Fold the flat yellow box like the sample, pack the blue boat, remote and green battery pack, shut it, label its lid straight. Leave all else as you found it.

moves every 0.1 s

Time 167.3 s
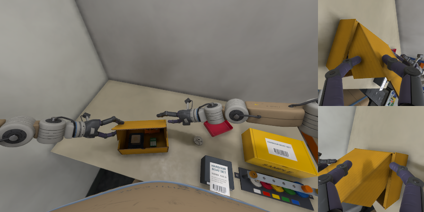C552 R507628331421556524560578518079t500452646i500547647e608563291 L452625316566564538551424539043t500531646i500472646e365549264 E500552

R497507513513486499500
R496507513513486499500
R496506513513485499500 Lt500499500
R495508510513486499500 L494496497
R490512502510489499500 L478489493499500500500
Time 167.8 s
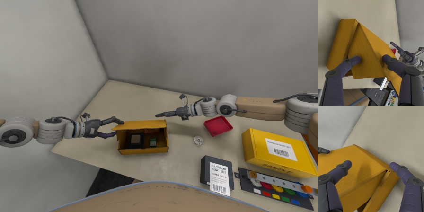C552 R505632338416553515552569550079t500452646i500547647e600564295 L451625316566564538551424539044t500532646i500471647e365548262 E500552

R488516494507492499500 L469484486496502500500t500501500i500497500
R491515491504496500500 L478484476489504500500t500502500i500496500
R497514492502499500500 L492486469484506500500i500497500
R501513493 L500488466482506501500
R502510495 L502488464481506501500
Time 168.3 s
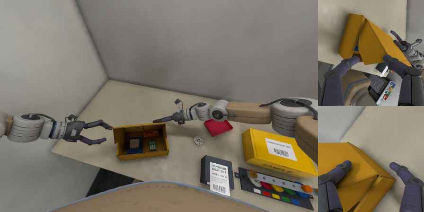C552 R501640335416552512549565558080t500451646i500547647e595568295 L442618303568570521554432550049t500533646i500468647e361542252 E500552

R501505496 L502488463481507501500
L502489462481507501500
L502489463482507501500
L506489465482507501500e504493511
L516490469484506501500e506494521
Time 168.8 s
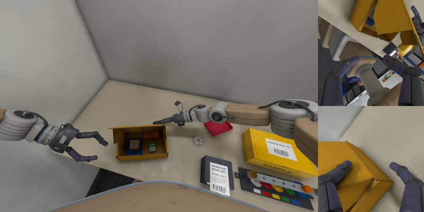C552 R501641335416552512549565558079t500451646i500547647e594569295 L443613285568573491561450562049t500533646i500467647e361539253 E500552

L528493478488504501500
L543496489493502500500
L552498498
L557498501
L557498502e537505552
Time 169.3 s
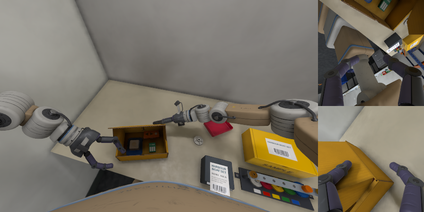C552 R501641335416552512549565558080t500451646i500547647e594569294 L464612279567571480564458565049t500533646i500467647e370540272 E500552

Re497498502 L558498502
L557498503
L557498503
L549499501
L528498500
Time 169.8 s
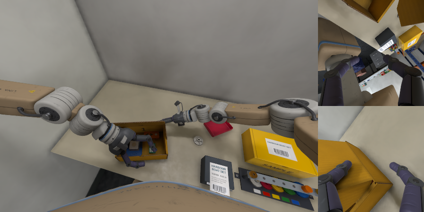C552 R501641335416552512549565558079t500451646i500547647e594569295 L491612281567571480564459565049t500533646i500467647e392543294 E500552

L509498500
hold
Rt500501499
hold
hold
L499499500
